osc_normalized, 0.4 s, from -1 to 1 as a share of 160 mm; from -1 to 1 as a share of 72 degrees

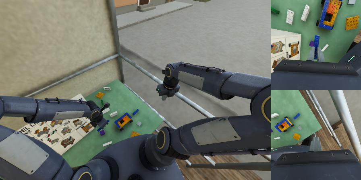R 292 -303 305, 0 0 -100, -10 -99 0, 0. L 318 107 155, 0 1 -100, -86 -51 0, 9. Base. Camera 43 -26 804, 58 -21 -79, -34 -94 0

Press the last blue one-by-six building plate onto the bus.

[0.000, -0.003, -0.001, 0.000, 0.000, 0.000, 1.00, 0.025, -0.620, -0.174, 0.001, 0.002, -0.091, 1.00, 0.000, 0.000, 0.000]
